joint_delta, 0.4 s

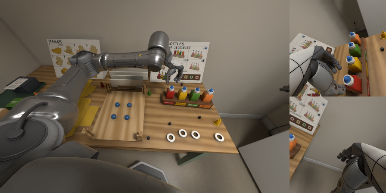R joints 52 105 -42 107 -87 59 -155, 538 -440 247, 0 0 -100, 100 0 0, 104, tips 9 -10 133, 25 112 135, 6 113 135, -11 113 131. L joints 70 47 -57 124 62 -75 45, 590 19 174, 0 0 -100, -72 70 0, 40, tips 14 -23 134, 26 -79 136, 7 -79 136, -11 -44 71. Torso joints 694. Base. Camera 129 23 530, 62 22 -75, 33 -94 0

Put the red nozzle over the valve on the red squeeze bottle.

Rm500500500 L456610549543554524448500t500500500r500500500 B500500500
